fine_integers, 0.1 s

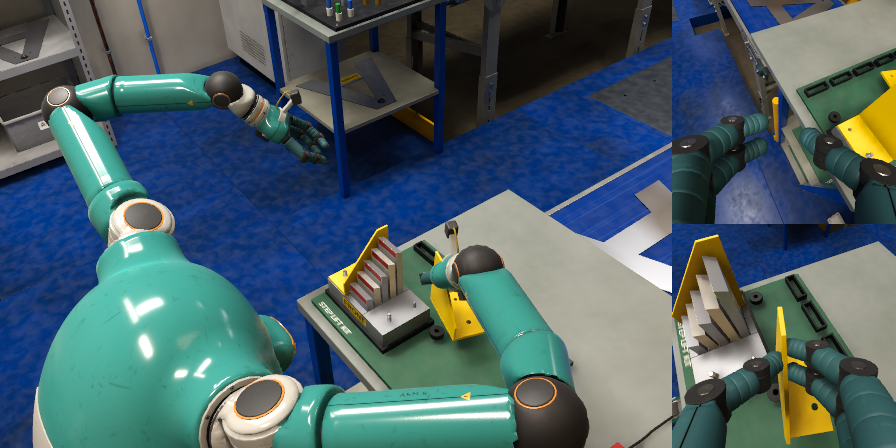R 492 -48 170, 29 65 -71, 93 -38 3, 0, tips 0 -7 144, 12 7 146, -12 7 146. L 466 316 252, 62 -34 -71, -48 -88 -1, 25, tips 0 22 145, 12 -21 147, -12 -21 146. Base. Camera -90 -722 1038, 37 67 -64, 84 -54 -8
49236,-4820,16976,-21316,-14529,-9065,0,0,-747,14426,1151,697,14622,-1152,692,14646,46566,31613,25186,26561,-6815,11052,2544,0,2172,14526,1151,-2072,14656,-1152,-2090,14633,0,0,0

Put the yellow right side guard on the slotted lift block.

48639,-4092,17576,-22859,-12816,-9674,0,0,1940,12672,1152,-1519,13410,-1151,-1712,13332,46575,31604,25164,26565,-6813,11047,2613,0,2172,14477,1152,-2129,14633,-1152,-2169,14612,-3,-2,-1
